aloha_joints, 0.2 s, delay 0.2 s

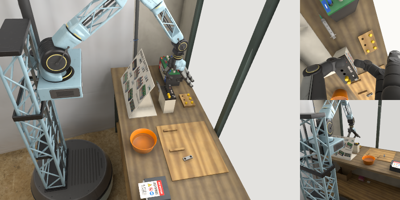R joints -13 47 -3 96 3 35 39, 760 129 180, 3 -1 -100, 87 -49 3, 19, tips 0 -22 158, 30 117 164, 0 20 160, -30 120 161. Torso joints 657. Base. Camera 257 -1061 1168, 20 70 -68, 98 -21 8
[-0.232, 0.827, -0.059, 1.684, 0.046, 0.602, 0.673, 0.13, 0.000, -0.022, 0.158, 0.030, 0.117, 0.164, 0.000, 0.020, 0.160, -0.030, 0.120, 0.161, 0.657, 0.000, 0.000, 0.000]

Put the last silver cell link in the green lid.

[-0.104, 0.803, -0.106, 1.744, 0.090, 0.576, 0.673, 0.13, 0.000, -0.023, 0.158, 0.030, 0.123, 0.159, 0.000, 0.020, 0.160, -0.030, 0.122, 0.159, 0.657, 0.000, 0.000, 0.000]
